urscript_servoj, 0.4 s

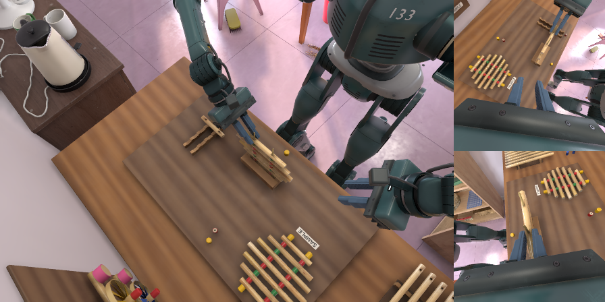R joints 89 48 -98 108 -64 46 -43, 436 -53 999, 0 70 -72, 100 0 0, 13. L joints 99 71 -84 113 -64 71 -30, 431 214 1115, 17 -55 -81, -95 -30 0, 25. Torso joints 420. Base. Camera 679 217 1721, -21 -36 -91, -72 68 -10
servoj([1.5552, 0.8405, -1.7023, 1.8888, -1.1254, 0.8004, -0.7484]) # right
rq_move(224) # right
servoj([1.7317, 1.2367, -1.4612, 1.9754, -1.1151, 1.2460, -0.5206]) # left
rq_move(197) # left
set_torso([0.420])
set_base([0.000, 0.000, 0.0000])

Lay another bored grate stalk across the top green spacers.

servoj([1.5544, 0.8400, -1.7029, 1.8881, -1.1264, 0.7995, -0.7489]) # right
rq_move(196) # right
set_base([0.000, 0.000, -0.0001])
